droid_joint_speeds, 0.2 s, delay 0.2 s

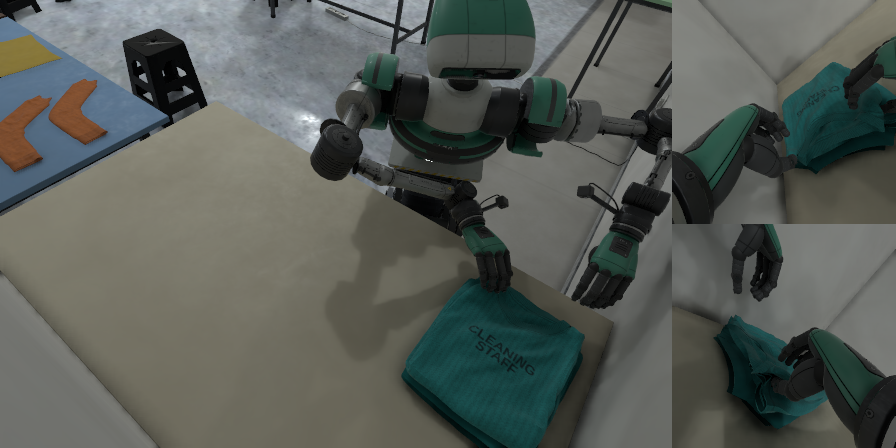R joints 109 11 -112 119 2 -78 108, 484 154 72, 59 28 -76, 67 35 65, 28, tips 15 26 124, 21 68 125, 4 69 125, -12 68 121, -28 69 109. L joints 96 98 -76 128 85 -39 10, 508 306 138, 29 -10 -95, -87 38 -31, 30, tips 15 -24 125, 21 -69 125, 4 -69 125, -13 -70 122, -27 -72 109. Torso joints 153. Base. Camera 1077 -118 852, -65 -11 -75, -22 97 5

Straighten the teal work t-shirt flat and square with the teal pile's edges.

[-0.01, 0.00, -0.01, 0.02, -0.02, -0.02, 0.01, 0.83, -0.001, 0.010, -0.001, 0.000, -0.010, -0.001, 0.000, -0.017, 0.003, 0.000, -0.015, 0.000, 0.000, -0.014, 0.000, 0.00, 0.00, 0.00, 0.00, 0.00, 0.00, 0.00, 0.68, 0.000, 0.000, 0.000, 0.000, 0.000, 0.000, 0.000, 0.000, 0.000, 0.000, 0.000, 0.000, 0.000, 0.000, 0.000, 0.000, 0.000, 0.000, 0.00]
